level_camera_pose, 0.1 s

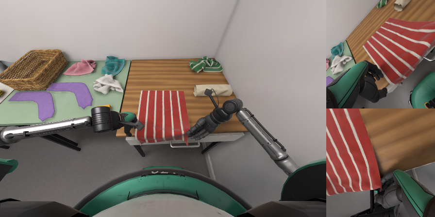R 126 500 203, -80 44 -41, 32 89 34, 19, tips 15 30 125, 21 64 126, 4 64 125, -13 64 122, -28 65 110. L -148 486 209, -3 98 -20, -17 -20 -96, 30, tips 15 -24 124, 21 -70 125, 4 -69 125, -13 -70 121, -28 -72 109. Base. Head 0 52. Camera 1347, 0 82 57, 100 0 0
R532625301420544459532589534019t500500500i500500500m500500500r500500500l500500500 L463621302497598480483480404030t500500500i500500500m500500500r500500500l500500500 B500500500 E500500

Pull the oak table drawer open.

R535624301420544459532589534019t500499500m500500501l500501500 L463619303496597477483476404030
